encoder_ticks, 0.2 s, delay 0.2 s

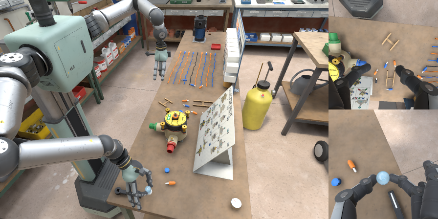R joints 79 62 -117 114 -35 -49 -127, 531 -339 90, 55 -16 -82, -30 -95 -2, 19, tips 0 -19 144, 23 81 144, 0 17 146, -23 78 145. L joints 112 58 -110 119 -83 9 60, 454 301 284, 0 0 -100, -1 100 0, 47, tips 0 33 145, 23 -103 129, 0 -32 147, -23 -103 129. Torso joints 819. Base. Camera 725 -681 857, -21 73 -65, 97 23 -5
2949,2749,713,3345,1649,1493,601,19,0,-19,144,23,81,144,0,17,146,-23,78,145,3326,2711,793,3407,1100,2151,2731,47,0,33,145,23,-103,129,0,-32,147,-23,-103,129,819,0,0,2048

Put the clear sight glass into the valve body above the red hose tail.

2901,2741,832,3343,1569,1562,1021,4,0,-8,140,23,81,144,0,-1,139,-23,79,145,3326,2711,793,3407,1100,2151,2731,57,0,38,145,23,-103,129,0,-36,147,-23,-102,130,819,0,0,2048
